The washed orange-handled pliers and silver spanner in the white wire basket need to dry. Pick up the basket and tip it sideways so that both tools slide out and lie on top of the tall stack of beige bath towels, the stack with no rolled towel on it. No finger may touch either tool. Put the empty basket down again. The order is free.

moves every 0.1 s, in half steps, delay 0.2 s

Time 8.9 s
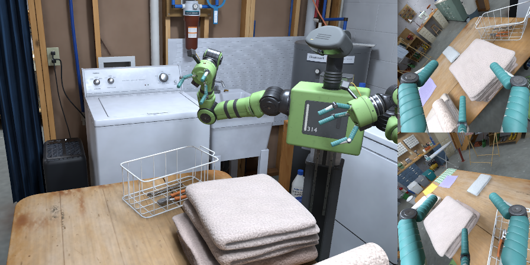C520 R495582582469538413405485527102e512624660 L591593519411545505511511599102e678627507

hold
R500498500 L500496500
R500488500e500488500 L500488500e500488500
R500476500e500476500 L500476500e500476500
R500460500e500460500 L500460500e500460500
R500446500e498446499 L500446500e498448499
R500432500e496434498 L500434500e497434497
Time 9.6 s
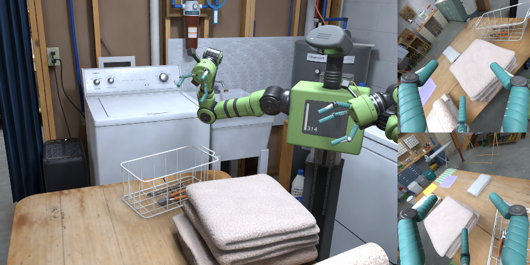C520 R495580582469538413405485527102e512623660 L591592519411545505511511599102e678625507

R500430500e496430498 L500430500e497432497
R500434500e498434499 L500434500e499434497
R500438500e498438499 L500438500e498438499
R500440500e500440500 L500440500e498440499
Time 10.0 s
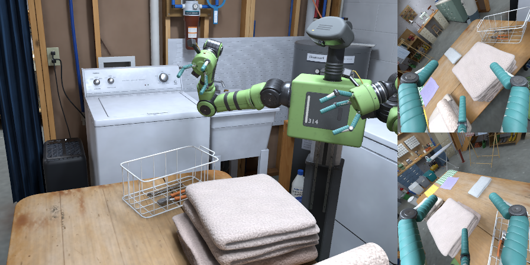C520 R495571582469538413405485527102e511614660 L591583519411545505511511599102e678616507

R500442500e500442500 L500442500e500442500
R500442500e500442500 L500442500e500442500
R500444500e500444500 L500444500e502444501
R500442500e500444500 L500442500e500442500
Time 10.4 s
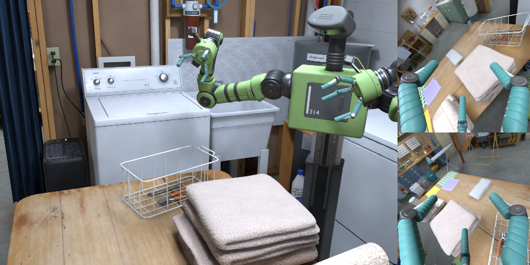C520 R495562582469538413405485527102e511604660 L591573519411545505511511599102e678607507

R500442500e500442500 L500442500e500442500
R500444500e502444501 L500444500e500444500
R500446500e502446501 L500444500e502444501
R500444500e502444501 L500444500e502444501
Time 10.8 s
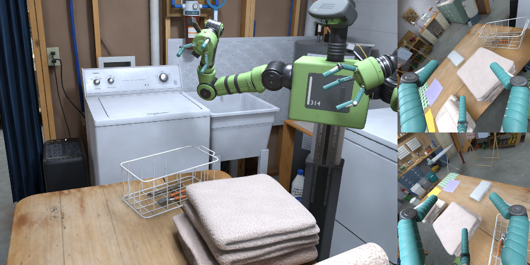C520 R495553582469538413405485527102e511595660 L591565519411545505511511599102e678598507

R500442500e500442500 L500442500e500442500
R500442500e500444500 L500444500e500444500
R500442500e500442500 L500442500e500444500
R500448500e502448501 L500446500e501446503
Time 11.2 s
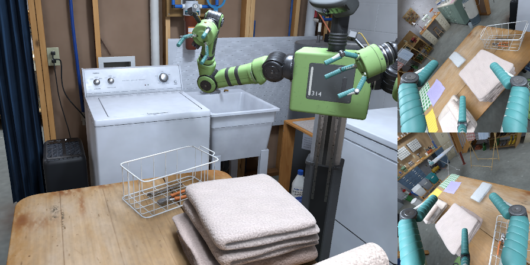C520 R495544582469538413405485527102e511587660 L591556519411545505511511599102e678589507

R500456500e505456502 L500456500e505454504
R500470500e505470502 L500470500e505468504
hold
hold
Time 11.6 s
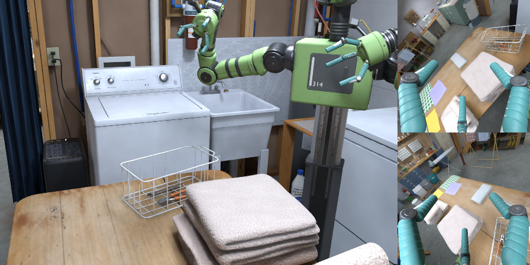C520 R495536582469538413405485527102e511579660 L591548519411545505511511599102e678581507

hold
L500498500
hold
hold
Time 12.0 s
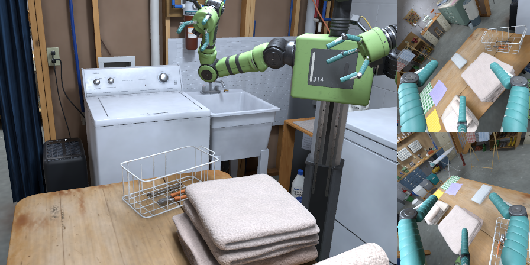C520 R495534582469538413405485527102e512577660 L591546519411545505511511599102e679579507

R484522497501506494500
R466546493503514488495
R444580488506522481500
R434600486508526477492 L498500499
R431618489509528475500
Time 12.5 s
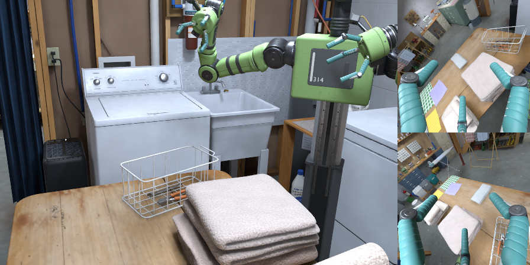C520 R493537582468539414405487530102e513578660 L591546519411545505511511599102e679579507

R433628492510530474497
R443636496511530476500e539540522
R450640499512530477497
R459644504513528480500
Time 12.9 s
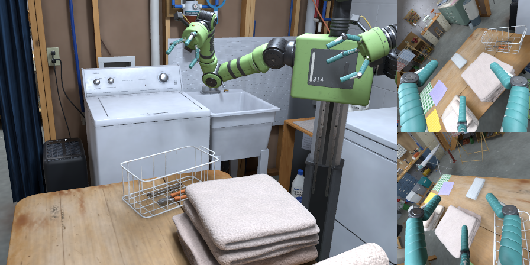C520 R483553580462547421409497542091e517584662 L591546519411545505511511599102e678579507

R465646509515528481497
R475648513514526482500
R485650515514526482497
R494650517515524485500e546532519
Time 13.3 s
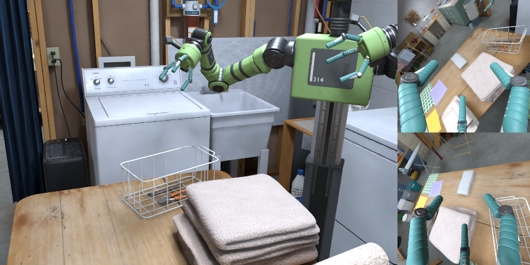C520 R476574580456557430417504556084e523590665 L591546519411545505511511599102e678579507

R503648519515522485497e546528519
R512648523517520486500
R520646524516518488497
R530644526516518488500
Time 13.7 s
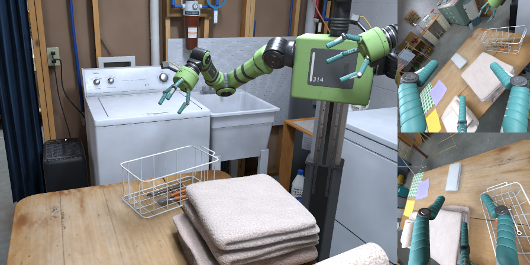C520 R474597582453566441425506566078e530595668 L591546519411545505511511599102e678579507

R539642526516516488497
R549638527516514489500
R558634526516512489497e561530510
R565630527515510491500e563528511
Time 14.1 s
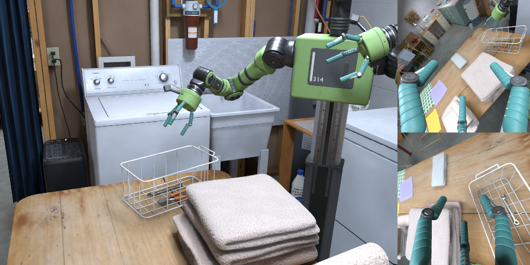C520 R477619586453574452433505574072e538600670 L591546519411545505511511599102e679579507

R570620525515510491500
R568606524514508493500
R564586520511506494500
R544558513
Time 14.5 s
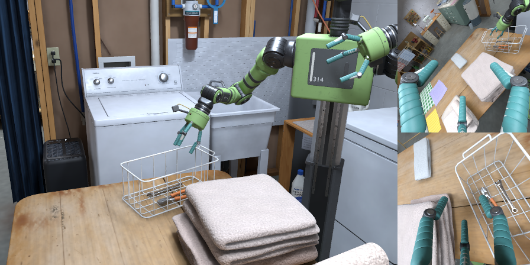C520 R486640590454580461437502578069e548605672 L591546519411545505511511599102e679579507

R525532507503502497497
hold
hold
hold
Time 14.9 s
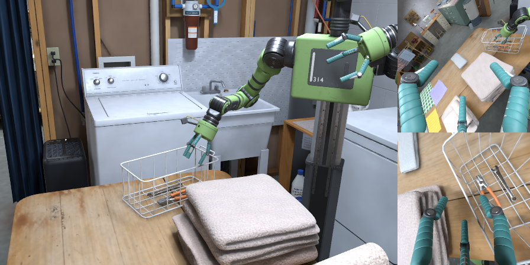C520 R494650592455583466440500580066e555608672 L591546519411545505511511599102e678579507

hold
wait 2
R489524491
R477548483
R465570476
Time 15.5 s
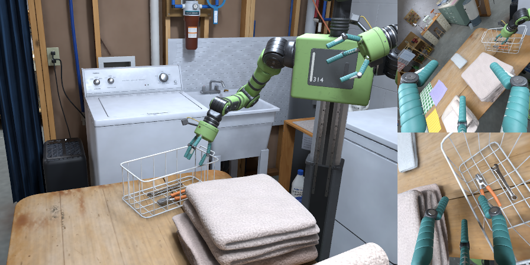C520 R494651592455583466440500580066e555608672 L591546519411545505511511599102e678579507

R462578472500500500490
R461574474
R467566476
R474552480
